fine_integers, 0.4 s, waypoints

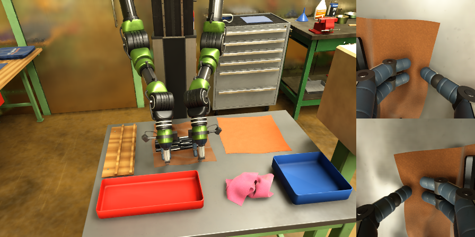R 614 -15 865, -4 -1 -100, -99 -15 4, 12, tips 0 -14 143, 12 14 145, -12 15 145. L 597 113 866, -4 0 -100, 99 15 -4, 14, tips 0 15 143, 12 -15 145, -12 -16 145. Base. Camera 1395 76 1560, -84 -4 -54, -3 100 -4
61390,-1498,86546,23552,-20296,-409,1159,0,-1381,14296,1152,1441,14518,-1151,1536,14502,59684,11329,86606,-20268,-23642,439,1350,0,1514,14346,1151,-1513,14522,-1152,-1578,14527,0,0,0

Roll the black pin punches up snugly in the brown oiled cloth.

60855,-1550,86460,23539,-20286,-441,260,0,-713,14120,1152,756,14352,-1151,852,14333,59220,11286,86482,-20250,-23615,474,41,0,951,14368,1151,-940,14519,-1152,-992,14520,-9,22,1
